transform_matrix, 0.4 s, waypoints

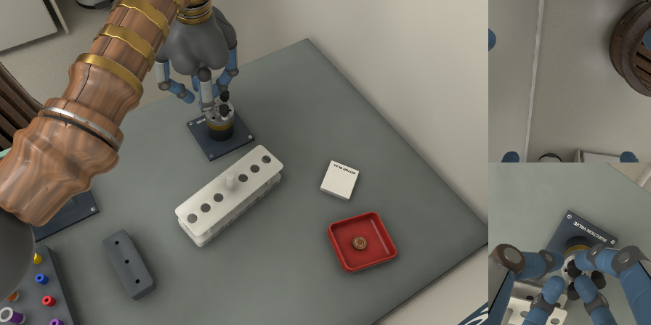R 591 -126 132, 0 0 -100, 94 33 0, 23, tips 0 -22 179, 21 0 179, 0 21 179, -21 0 179. L 468 357 108, 1 -1 -100, 0 -100 1, 195, tips 0 110 179, 110 0 179, 0 -110 179, -110 0 179. Base. Camera 688 -595 688, -1 50 -86, 100 6 2
right matrix: -0.333 0.943 -0.004 0.591 0.943 0.333 0.003 -0.126 0.004 -0.003 -1.000 0.132; gripper: 0.023; thumb: 0.000 -0.022 0.179; index: 0.021 0.000 0.179; middle: 0.000 0.021 0.179; ring: -0.021 0.000 0.179
left matrix: 1.000 0.000 0.006 0.468 0.000 -1.000 -0.009 0.357 0.006 0.009 -1.000 0.108; gripper: 0.195; thumb: 0.000 0.110 0.179; index: 0.110 0.000 0.179; middle: 0.000 -0.110 0.179; ring: -0.110 0.000 0.179
base: 0.000 0.000 0.000

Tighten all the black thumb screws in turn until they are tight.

right matrix: -0.899 0.437 -0.007 0.591 0.437 0.899 -0.001 -0.126 0.005 -0.004 -1.000 0.131; gripper: 0.024; index: 0.021 0.000 0.178; ring: -0.022 0.000 0.179
left matrix: 1.000 0.000 0.007 0.468 0.000 -1.000 -0.008 0.357 0.007 0.008 -1.000 0.108
